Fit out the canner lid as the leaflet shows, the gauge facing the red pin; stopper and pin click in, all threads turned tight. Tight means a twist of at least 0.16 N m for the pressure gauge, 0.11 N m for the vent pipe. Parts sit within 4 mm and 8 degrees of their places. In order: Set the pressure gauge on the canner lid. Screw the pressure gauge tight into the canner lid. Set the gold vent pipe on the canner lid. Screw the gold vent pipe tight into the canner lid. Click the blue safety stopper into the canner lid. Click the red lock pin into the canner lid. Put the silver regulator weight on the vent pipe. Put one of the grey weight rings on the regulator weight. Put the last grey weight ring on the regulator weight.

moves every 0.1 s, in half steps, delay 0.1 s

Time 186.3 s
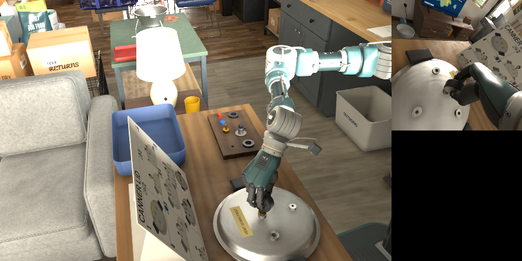C534 R530683424500600500427500431015t515530624i523560625m505560626r491540558l479540553e558628523

R500498500500542500500
R501498501500542500500i496476489r500502499l499501499
R501498501500544500500
R501498501503544500500e501494463
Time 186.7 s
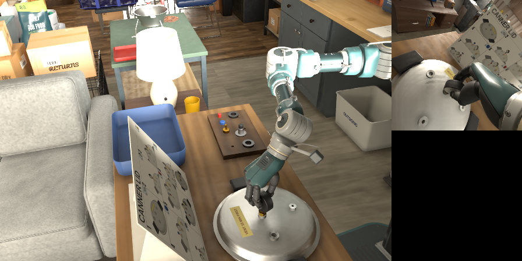C534 R530683424500600499411500455015t514530624i523559625m507561626r490542556l478541551e558628518

R501498501503542500500
R501498501500542500500
R501498501500544500500t511546474m497473484l501500500
R501498501500540500500
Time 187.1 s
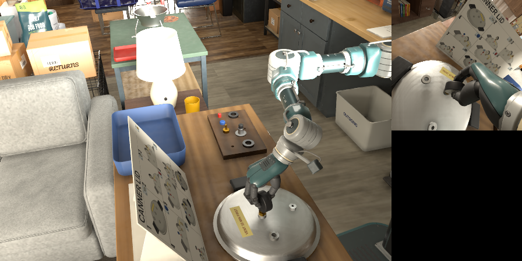C534 R530683423500600499402500482015t510530624i522558625m508562626r490543556l478542551e558628511

R501498501501534499500
R500498503501524499500t515546474i498479490
R502498504501516499500
R502498504501510499500
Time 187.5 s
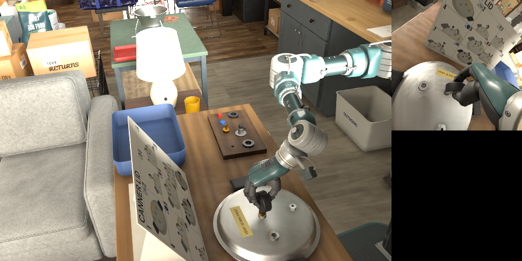C534 R530683423500600500400500502015t508530623i520557624m507562626r490543556l478542551e559628507

R502498504501508499500t518546474m497472483
R502498504501506499500
R503498503500506500500
R503498503500506500500
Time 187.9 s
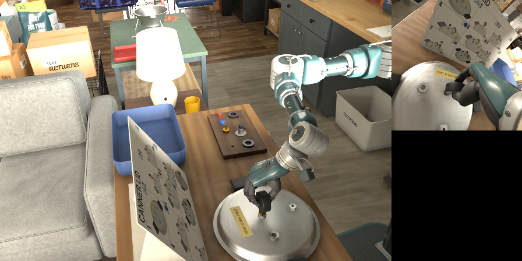C534 R530683423500600500400500506015t509529624i519557624m507561626r490543556l478542551e559629506

Rt518547473
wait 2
Rt510527491i501489496m498485493
R503496503t499500500i500499500m500499500
Rt500499500i499501500m500501500
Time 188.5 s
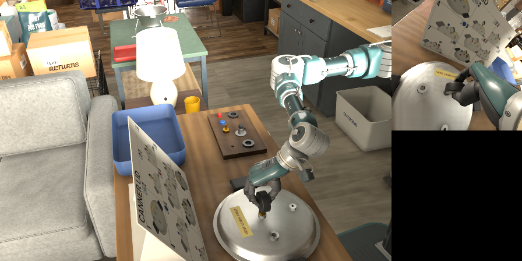C534 R530683423499600499400500508016t509529624i520558625m506562626r490543556l478542551e559629506

Rt500499500i499502500m501501500
Rt501499499i499502499m500502499
Rt500498499i499502499m500502499
Rt503494500i501509500m500507499r500500503l500499503
